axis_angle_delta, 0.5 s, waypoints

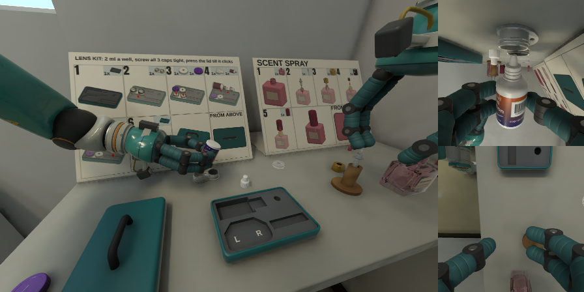R 313 -289 131, -1 0 -100, 100 6 -1, 32, tips 0 -25 145, 12 24 147, -12 24 147. L 464 -63 66, -13 -95 -27, 99 -14 0, 26, tips 0 22 145, 12 -21 146, -12 -21 146. Base. Head -14 26. Camera 194 -23 216, 87 -22 -44, -25 -97 0

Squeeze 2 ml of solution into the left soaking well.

right gripper: 3.2; thumb: 0.0 -0.1 0.0; index: 0.0 0.0 0.0; middle: 0.0 0.0 0.0
left position: 0.0 0.0 0.0; gripper: 1.1; thumb: 0.0 -1.3 -0.4; index: 0.0 0.9 -0.3; middle: 0.0 1.1 -0.4
head: 0.0 -0.1
